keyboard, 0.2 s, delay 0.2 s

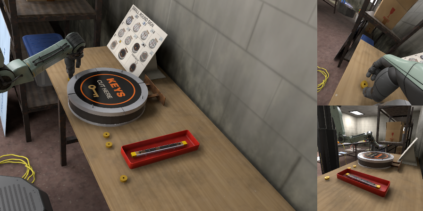R -308 860 1352, 0 100 0, -22 0 98, 32, tips 20 31 149, 31 82 150, 8 82 150, -13 48 80. Base. Camera 908, 9 59 80, 99 -16 0

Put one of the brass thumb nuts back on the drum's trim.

> f13 w1
